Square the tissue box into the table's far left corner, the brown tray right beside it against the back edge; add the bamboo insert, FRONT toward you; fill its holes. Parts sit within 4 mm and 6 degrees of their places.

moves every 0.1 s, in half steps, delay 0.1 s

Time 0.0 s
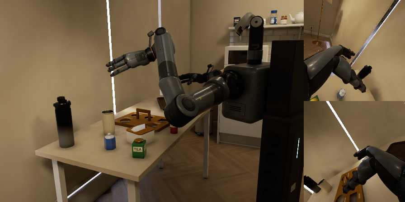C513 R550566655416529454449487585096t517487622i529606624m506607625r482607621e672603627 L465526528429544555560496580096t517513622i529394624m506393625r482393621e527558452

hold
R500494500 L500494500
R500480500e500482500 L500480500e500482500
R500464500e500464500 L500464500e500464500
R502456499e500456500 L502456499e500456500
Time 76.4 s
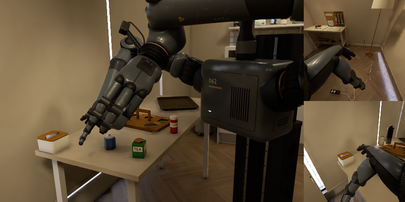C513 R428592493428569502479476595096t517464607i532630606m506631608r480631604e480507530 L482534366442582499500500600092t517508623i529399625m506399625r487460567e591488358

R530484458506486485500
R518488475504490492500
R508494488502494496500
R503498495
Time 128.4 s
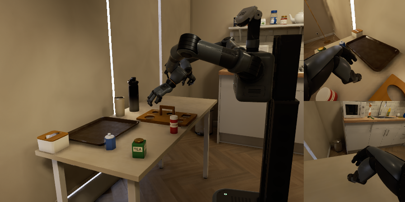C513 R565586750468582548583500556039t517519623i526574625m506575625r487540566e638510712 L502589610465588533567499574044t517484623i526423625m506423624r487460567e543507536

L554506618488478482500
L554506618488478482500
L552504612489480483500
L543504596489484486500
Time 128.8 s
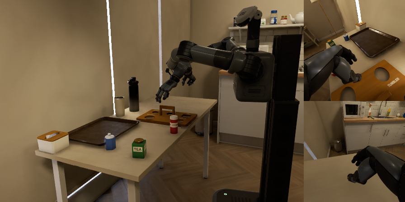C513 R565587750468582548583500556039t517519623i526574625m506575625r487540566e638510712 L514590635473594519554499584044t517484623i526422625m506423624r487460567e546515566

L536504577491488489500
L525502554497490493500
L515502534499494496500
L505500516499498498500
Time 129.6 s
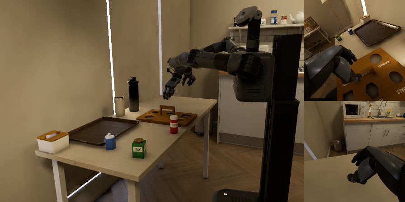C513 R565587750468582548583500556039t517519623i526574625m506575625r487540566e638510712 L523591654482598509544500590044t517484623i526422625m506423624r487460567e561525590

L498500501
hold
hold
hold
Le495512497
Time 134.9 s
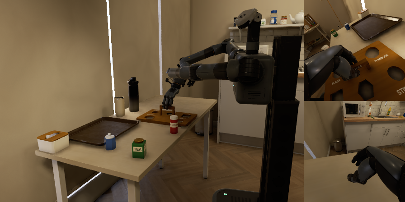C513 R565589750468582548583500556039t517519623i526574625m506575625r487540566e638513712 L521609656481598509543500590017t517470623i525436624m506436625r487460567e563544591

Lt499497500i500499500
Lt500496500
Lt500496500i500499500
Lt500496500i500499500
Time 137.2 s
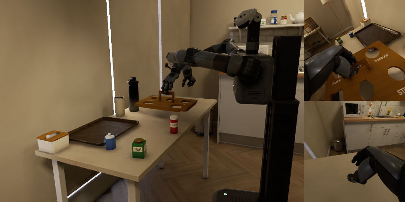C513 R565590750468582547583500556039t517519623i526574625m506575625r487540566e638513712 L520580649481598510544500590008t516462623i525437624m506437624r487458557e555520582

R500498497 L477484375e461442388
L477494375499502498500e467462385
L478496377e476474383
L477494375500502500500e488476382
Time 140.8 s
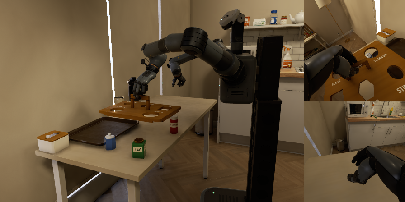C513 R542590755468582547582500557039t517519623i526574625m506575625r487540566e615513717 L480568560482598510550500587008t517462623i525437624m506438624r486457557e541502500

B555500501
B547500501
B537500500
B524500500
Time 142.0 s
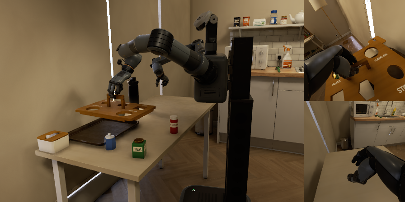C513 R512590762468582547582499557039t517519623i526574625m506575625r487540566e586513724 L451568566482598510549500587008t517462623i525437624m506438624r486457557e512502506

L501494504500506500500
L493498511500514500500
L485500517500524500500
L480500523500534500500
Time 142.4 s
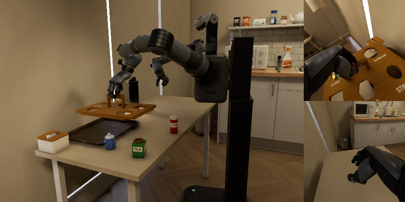C513 R512589762468582547582500557039t517519623i526574625m506575625r487540566e586513724 L451568568482598511554500584008t517462623i525437624m506438624r486457557e512502506

L474502531501542502500
L470504537501550502500
L467506539498556501500
L464506542498558501500
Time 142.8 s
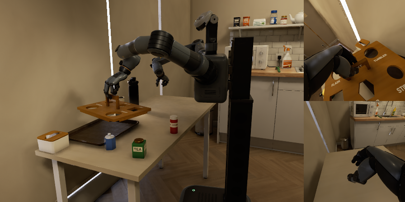C513 R512589762468582547582500557039t517519623i526574625m506575625r487540566e586513724 L445570574487598516577500564008t517462623i525437624m506438624r486457557e511504506

L465508543501558502500
L465510543501556502500e493510501
L465514543501556502500e486512508
L465520543501558502500e482520509
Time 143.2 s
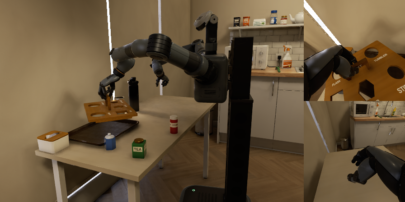C513 R512589762468582547582500557039t517519623i526574625m506575625r487540566e586513724 L437573583494598519596500527008t517462623i525437624m506438624r486457557e509506506

L465526543501558502500
L465532543503556500500
L465538543503556500500
L466544540501554502500
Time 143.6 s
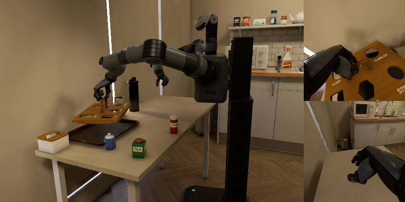C513 R512589762468582547582500557039t517519623i526574625m506575625r487540566e586513724 L430580592503598519599500484008t517462623i525437624m506438624r486457557e504512509

L472554532501542502500
L482560522503528500500
L492552512503514500500
L498534504
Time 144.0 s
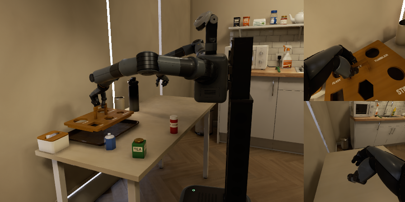C513 R512590762468582547582500557039t517519623i526574625m506575625r487540566e586513724 L424593599509598517589500454008t516462623i525437624m506437624r486457557e497525514

L503512500501500502500
L503500500
hold
hold
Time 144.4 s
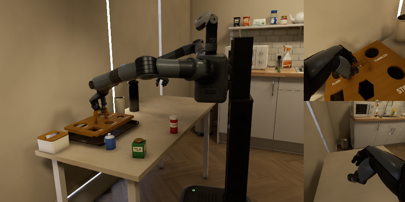C513 R512589762468582547582500557039t517519623i526574625m506575625r487540566e586513724 L423598600509598518588500452008t516462623i525437624m506437624r486457557e496528515

Lm500512494
hold
L503496500
L507506499500498500500
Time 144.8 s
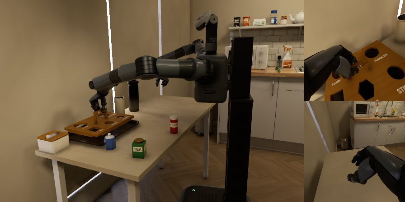C513 R512590762468582547582500557039t517519623i526574625m506575625r487540566e585513724 L423598600509598518588500452008t516462623i525437624m506438624r486457557e496528515

L510518497498494501500
L510524497498492501500
L509522498500494500500e498496504
L507512499e498496504
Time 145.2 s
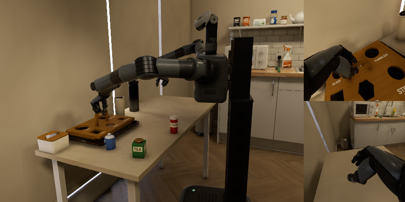C513 R512590762468582547582500557039t517519623i526574625m506575625r487540566e585513724 L425602599508598517590500455008t516462623i525437624m506438624r486457557e496528515

L503502500
hold
hold
hold
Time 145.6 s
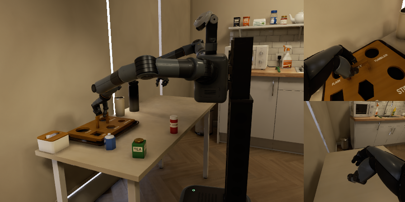C513 R512590762468582547582500557039t517519623i526574625m506575625r487540566e585513724 L426605599508598518590500456008t516462623i525437624m506438624r486457557e496528516

L502502499
L502510499
L500514500
L500512500
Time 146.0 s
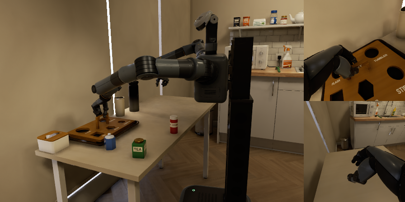C513 R512589762468582547582500557039t517519623i526574625m506575625r487540566e586513724 L426606599508598518590500456008t516462623i525437624m506438624r486457557e496528516

L502506499
hold
L502498499
hold
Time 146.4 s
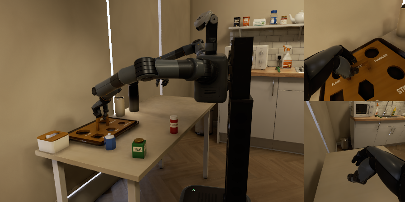C513 R512589762468582547582500557039t517519623i526574625m506575625r487540566e586513724 L426609600508598518590500456008t516462623i525437624m506438624r486457557e495529516

Lt504477491
hold
Lt500497498i501495500m500494500
Lt498509499m500495499
Lt499507498i500495499m500495499
Lt498510499i500495499m500494499
L500504500t499506501i500496501m500495501
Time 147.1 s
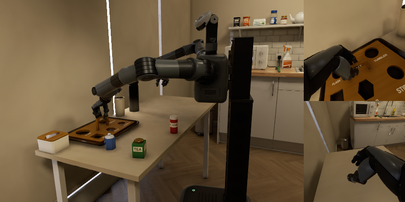C513 R513589762468582547582500557039t517519623i526574625m506575625r487540566e585513724 L426608600508598518590501456018t516467622i525432624m506433623r486457557e495529516

Lt499503501i500498501m500498501
Lt500500501i500500501m500500501
Lt500499501m500501501
Lt500499501
hold
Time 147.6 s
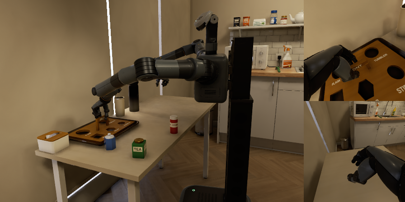C513 R513589762468582547582500557039t517519623i526574625m506575625r487540566e585513724 L425609600508598518590500456027t514472623i526429624m506429624r486457557e495530516

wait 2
Lt502498500i500502500m500503500r500503510
Lt502496500i500504500m500505500
Lt502496500i500504500m500505500
Lt501496500i500505500m500505500
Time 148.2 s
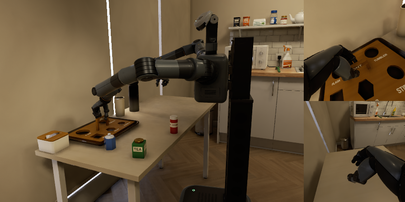C513 R513589762468582547582500557039t517519623i526574625m506575625r487540566e585513724 L426609600508598518590500456022t516470623i526431625m506432625r487460564e495530516

Lt500496500i500505500m500505500
Li500505500m500503500
Lt500496500i500499500m500500499
Lt500496500i500498500
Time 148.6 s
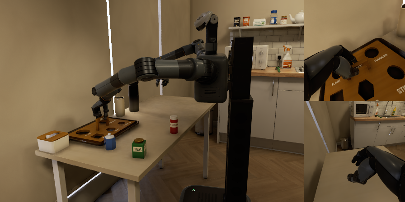C513 R513589762468582547582500557039t517519623i526574625m506575625r487540566e586513724 L425609600508598518590500456013t516465624i525436625m506436625r487460567e495530516

L502500499500502500500t501493498i500505499m500505498r500500499
L502500499t502485494i499511497m500511496r500500497
L502500499500502500500t503477489i499515495m500515494
L503500498m500513495r500500497
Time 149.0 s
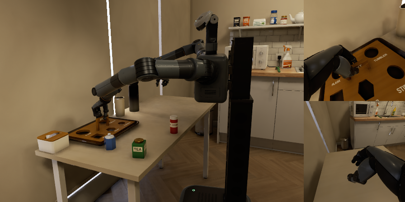C513 R513589762468582547582500557039t517519623i526574625m506575625r487540566e586513724 L426609600508598518590500456009t517463623i525437625m506437624r487460565e495530516

Li499513496r500500497
Lr500500497
Lr500500497
hold
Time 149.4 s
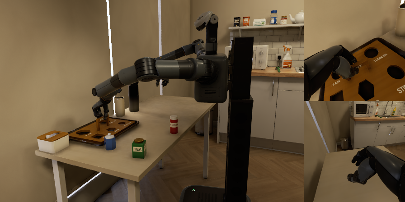C513 R513589762468582547582500557039t517519623i526574625m506575625r487540566e586513724 L426609599508598518589500455008t516463623i525438624m506438624r487460561e496530516

Lr500499497
hold
hold
L497500502500502500500r500499499
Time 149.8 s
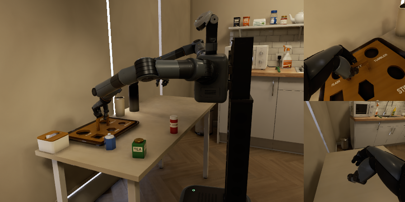C513 R513589762468582547582500557039t517519623i526574625m506575625r487540566e585513724 L426609599508598518589500455008t516463623i525438624m506438624r487459558e496530516

L495500504
L497502502
hold
hold
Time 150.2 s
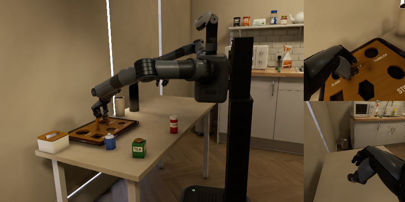C513 R513589762468582547582500557039t517519623i526574625m506575625r487540566e585513724 L425609600508598518589501454008t516463623i525438624m506439624r487458557e495531516

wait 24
Lt502481492i499509497m500507497r500499499
Lt497511499i500495499m500495499
Lt497510499
Lt497511499i500495499m500495499
Lt499505501i501493501m500493501
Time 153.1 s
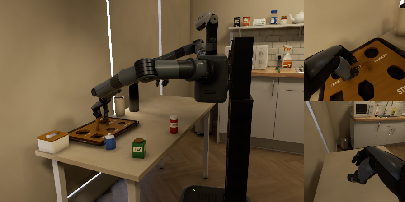C513 R513589762468582547582500557039t517519623i526574625m506575625r487540566e586513724 L425609600509598518589500454017t514469622i525435623m506435623r486457556e495531516

Lt500500501i500495501
Lt500498501i500498501m500497501
Lm500500501
Lt500498501
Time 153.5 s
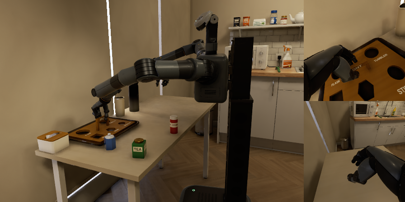C513 R513589762468582547582500557039t517519623i526574625m506575625r487540566e586513724 L425609600509598518589500454027t513473623i526429624m506429624r486457556e495531516

hold
hold
hold
hold
R497500490502496499500 L500484497t503509500i500497500m500497500r500503511
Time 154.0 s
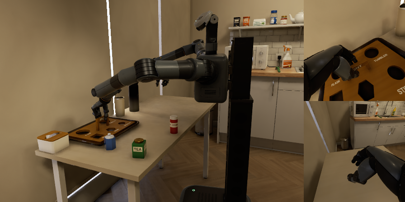C513 R513589762468582547582500557039t517519623i526574625m506575625r487540566e586513724 L425609600509598518589500454025t514471624i526430624m506429625r486457556e495531516

R493498475503492498500 L501464494t503514500i501492500m500492500
R486496457506484495500 L501442492501496502500t503518500i501487500m500487500
R479496442508478494500 L502430483502490503500t501518500i502484500m500484500
R473496424512472493500 L511440466504476502500t500518500i502483500m500483500
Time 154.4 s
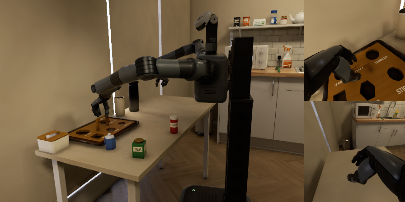C513 R511589757466581547578497562039t517519623i526574625m506575625r487540566e585513724 L425602599508598518589501455046t517484624i526422625m506422625r487460567e497527514

R469494410514468492500 L518458452507462502500t500513500i501488500m500488500
R468494403514466489500 L525482444508452504500m500493500
R468494405514466489500e447484488 L528502442509446505500e534462473
R472496417512470490500e449482487 L527510445509446505500
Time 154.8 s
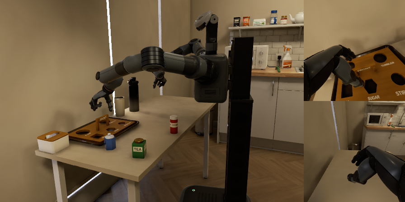C513 R505588738461579547561485577039t517519623i526574625m506575625r487540566e578511723 L429593590500597524598505480081t517502624i528405625m506405625r487460567e504517507

R476496435509476493500 L527510445509446505500
R484498454506482495500 L527510445509444505500
R492500471503490498500 L529510446511444504500
R496500485502494499500 L529510446509446505500
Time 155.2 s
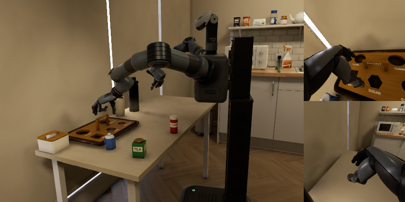C513 R499587723456578545545475586039t517519623i526574625m506575625r487540566e569508721 L434595578484595528597510521082t517503624i528404625m506404625r487460567e510514501

L529512446509446505500
L527512448509444505500
L529514446510444503500
L527512445510444503500
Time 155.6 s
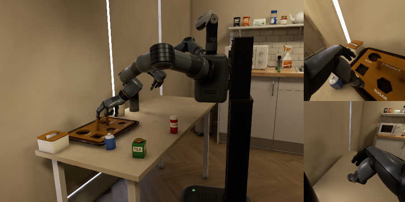C513 R499587721456578544542475587039t517519623i526574625m506575625r487540566e568508720 L440596566468591527580511558082t517503624i528404625m506404625r487460567e512516498

L527512445508444504500
L529514446508444504500e492506506
L528514449508446504500e492504506
L527512450509446505500e494508502
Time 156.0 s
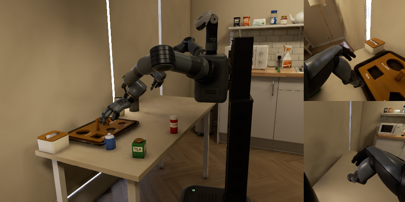C513 R499587721456578544542475587039t517519623i526574625m506575625r487540566e568508720 L445598554456588518550508586082t517503624i528404625m506404625r487460567e512517498

L527512450510448503500e496508501
L522510457508456501500
L518508465507464502500
R500500500 L514506476504474502500
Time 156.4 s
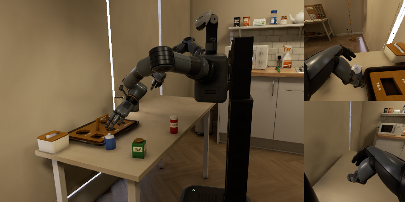C513 R499587721456578544542475587039t517519623i526574625m506575625r487540566e568508720 L451600543448585506515502599082t517503624i528404625m506404625r487460567e512518498

L509504485501482502500
L502502493
L500500497500498500500
hold
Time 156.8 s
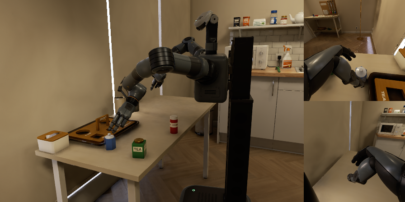C513 R499587721456578544542475587039t517519623i526574625m506575625r487540566e568508720 L453601539446584500500500600082t517503624i528404625m506404625r487460567e512519497

hold
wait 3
L498500501
hold
hold
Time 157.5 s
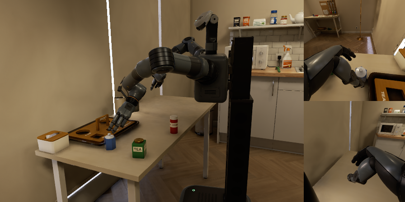C513 R499587721456578544542475587039t517519623i526574625m506575625r487540566e568508720 L452601539446584500500500600082t517503624i528404625m506404625r487460567e512519497

hold
L494512499t500496500i499505500m500505500
L489524499t500490500i499511500m500511500
L483536498502498499500t500490500i499512500m500511500
L480546498t500490500i499511500m500512500
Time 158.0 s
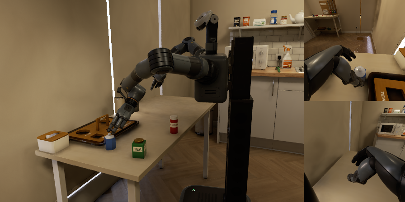C513 R499587721456578544542475587039t517519623i526574625m506575625r487540566e568508720 L451604539446584500500500600072t517498624i528410625m506409625r487460567e510520498

L479550499t500490500i499512500m500512500
L482548499t500491500i499511500m500512500
L487540500t500491500i500505500m500502500
L490530500t500500499m500501499
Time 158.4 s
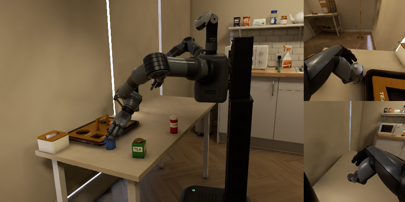C513 R499587721456578544542475587039t517519623i526574625m506575625r487540566e568508720 L447614539447585500500500600046t517486624i526425625m506423625r487460567e506525502

L493520501t500493499i500505499m500504499r500500498
Lt501488498i499509498m500508498r500500497
Lt501485498i499510498r500500497
Lt501483498i499511498m500508498r500500497
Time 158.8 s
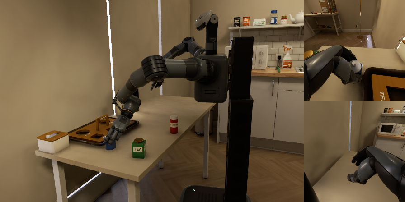C513 R499587721456578544542475587039t517519623i526574625m506575625r487540566e568508720 L445618539447585500499499600045t517486623i526425625m506425624r487460565e504527503

Lt501484498r500500497
Lr500500497
Lr500500497
hold
Lr500499497
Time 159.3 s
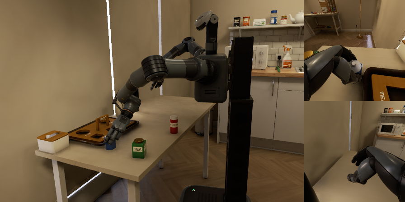C513 R499587721456578544542475587039t517519623i526574625m506575625r487540566e568508720 L445618539447585500500499600045t517486623i526425624m506425624r487460560e504527503

hold
hold
L500488500r500499499
L500474500
L498450501
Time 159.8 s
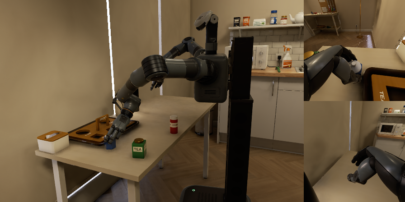C513 R499587721456578544542475587039t517519623i526574625m506575625r487540566e568508720 L445616539447585500500499600045t516487623i526425624m506425624r487458557e505527503

L499434508
L494436541500498500500e492474516
L489448576500496500500
L484468605
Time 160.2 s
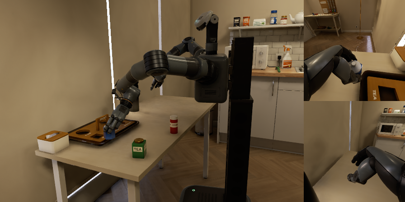C513 R499587721456578544542475587039t517519623i526574625m506575625r487540566e568508720 L444604545447585500499499600045t516487623i526425624m506425624r487458557e506522503

L481486617500496500500
L482492622500496500500t503483498i499510499r500499499
L484490621500496500500
L486488617
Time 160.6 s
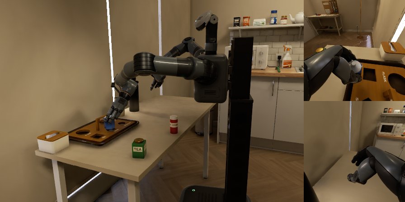C513 R499587721456578544542475587039t517519623i526574625m506575625r487540566e568508720 L441601567447585498496499600045t516487624i526425625m506425624r487458557e494524521

L485488607500498500500
L490506580
L493528549503498500500
L496536521
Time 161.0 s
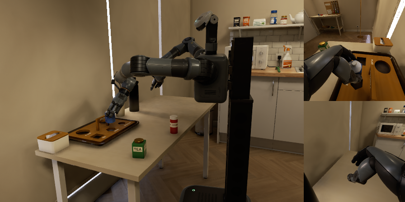C513 R499587722456578544543475587039t517519623i526574625m506575625r487540566e568508720 L437601590447585497494500600045t517487624i526425625m506425624r486457556e488528541

L499530506
L502516499
L502504499
hold
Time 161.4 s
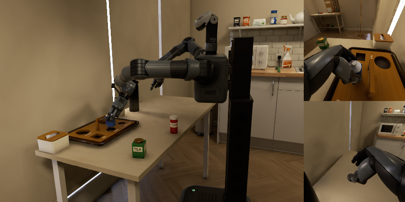C513 R499587721456578544542475587039t517519623i526574625m506575625r487540566e568508720 L437606592447585497493499600045t517487624i526425625m506425624r486457556e487532545

hold
L502512499498502501500
L502526499498504504500
L502530499
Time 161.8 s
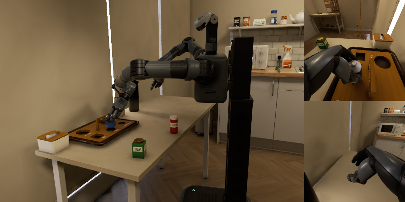C513 R499587721456578544542475587039t517519623i526574625m506575625r487540566e568508720 L437608592447584497494500600045t517487624i526425625m506425624r486457556e487533545

L502526499
L503524500
L501522502
L500520500
